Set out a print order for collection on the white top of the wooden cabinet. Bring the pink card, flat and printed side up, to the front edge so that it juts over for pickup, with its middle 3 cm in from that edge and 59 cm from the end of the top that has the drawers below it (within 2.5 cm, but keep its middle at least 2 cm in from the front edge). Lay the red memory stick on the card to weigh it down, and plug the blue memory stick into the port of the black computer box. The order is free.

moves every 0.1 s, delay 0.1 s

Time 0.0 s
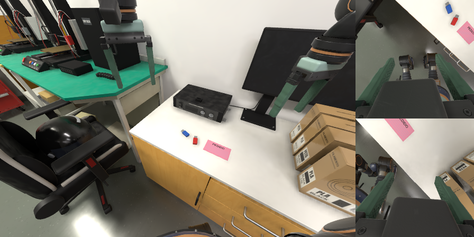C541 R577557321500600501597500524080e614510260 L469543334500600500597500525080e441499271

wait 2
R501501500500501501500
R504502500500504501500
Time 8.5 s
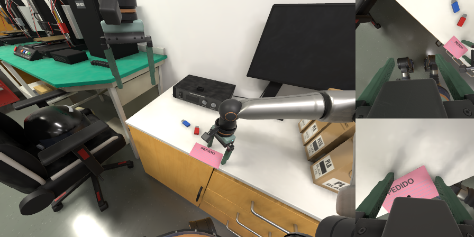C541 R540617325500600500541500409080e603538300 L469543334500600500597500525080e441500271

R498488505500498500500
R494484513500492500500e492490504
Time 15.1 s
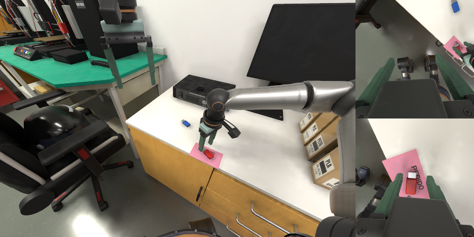C541 R528610332497600504583500556046e595536306 L469543334500600500597500525080e442500271

R473499558510496508500
R473500560511496508500e479505512
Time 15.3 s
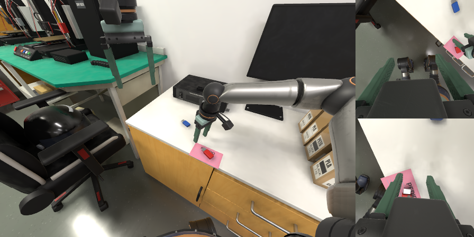C541 R523609343492599510582501558046e591537308 L469543334500600500597500525080e442500271

R476502554511497508500e480507511
R479505546509497507500e481508510
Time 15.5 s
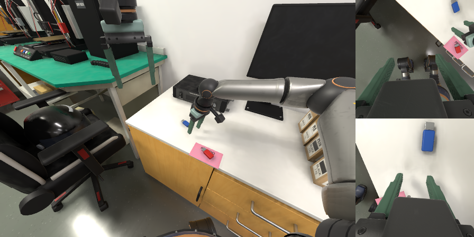C541 R516609359485597519580501561046e584539312 L469543334500600500597500525080e442499271

R485507531506498505500e486508507
R492508518504499502500
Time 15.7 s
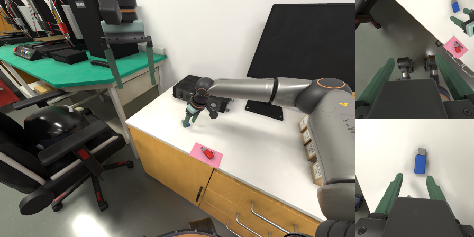C541 R512610368480595524578501562046e580541314 L469543334500600500597500525080e441500271

R497505508
hold
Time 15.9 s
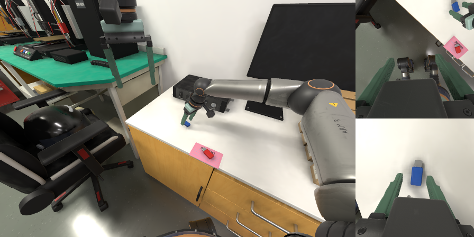C541 R511611371479594526578500562046e579541314 L469542334500600500597500525080e442500271

hold
hold
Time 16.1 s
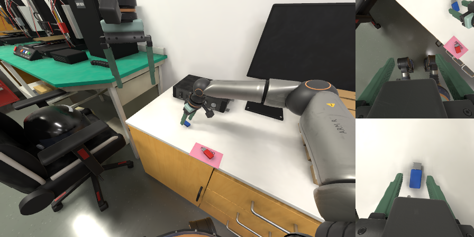C541 R511611371479594526578500562046e579541314 L469542334500600500597500525080e442500271

hold
R500502501
R500504503500501500500
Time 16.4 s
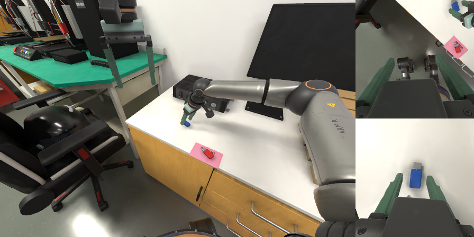C541 R511611371479594527578500562046e579542314 L469542334500600500597500525080e442500271

R500505504
R500505502500501500500
